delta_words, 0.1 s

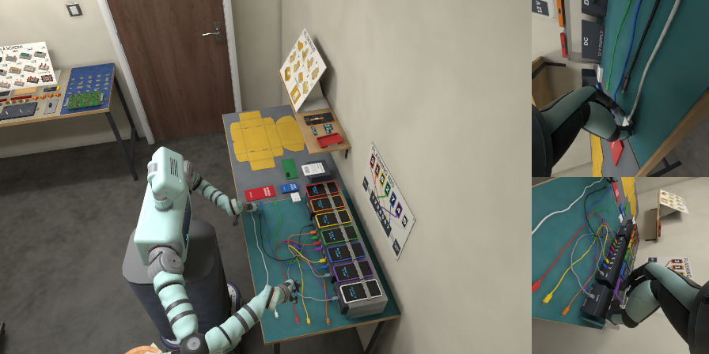R 77 1410 648, 56 82 -10, 19 0 98, 11, tips 15 23 91, 14 56 92, 6 37 63. L -134 1623 1225, -12 84 53, -97 0 -22, 12, tips 12 -22 105, 12 -57 106, 5 -37 62. Base. Camera 1635, -3 75 67, 100 3 0

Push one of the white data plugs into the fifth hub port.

R right 0 close 1t500500500i500499500m500500500 L down 3 away 1 tipright 1 close 12t501493499i501508499m500500500 B500500500
